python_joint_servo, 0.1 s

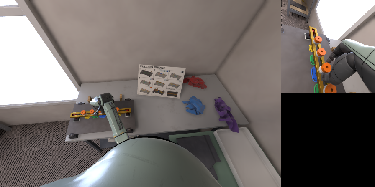R joints -37 15 92 17 -73 -29, 493 410 136, 1 0 -100, 40 92 0, 23, tips 20 27 149, 20 86 150, 8 52 89, -14 48 80. Torso joints 836. Base. Head 10 53. Camera 103 13 948, 60 11 -80, 17 -98 0
arm.servo_j([-0.653, 0.257, 1.598, 0.303, -1.282, -0.510])
arm.gripper.move(0.023)
arm.move_thumb(0.020, 0.027, 0.149)
arm.move_index(0.020, 0.086, 0.150)
arm.move_middle(0.008, 0.052, 0.089)
arm.move_ring(-0.014, 0.048, 0.080)
torso.move(0.836)
base.move(0.000, 0.000, 0.000)
head.move(0.174, 0.921)

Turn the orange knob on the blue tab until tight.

arm.servo_j([-0.602, 0.329, 1.494, 0.474, -1.384, -0.831])
arm.move_ring(-0.014, 0.048, 0.079)
head.move(0.172, 0.921)
